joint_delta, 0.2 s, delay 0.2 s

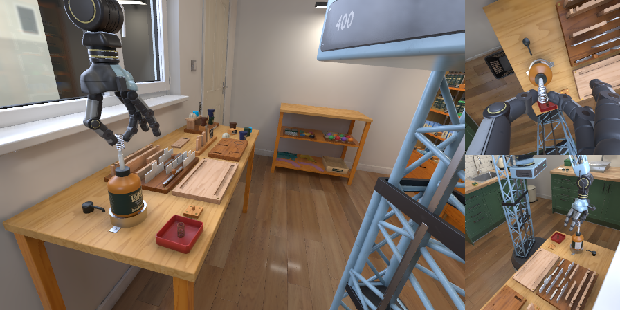R joints 42 49 12 109 -28 25 122, 570 -342 266, -3 -3 -100, -64 -76 4, 14, tips 0 -19 175, 30 97 176, 0 19 177, -30 95 176. Torso joints 817. Camera 319 220 454, -9 -92 -38, -100 7 7

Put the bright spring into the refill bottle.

R489521487494498483504486t500511496i500501500m500484494r500500500
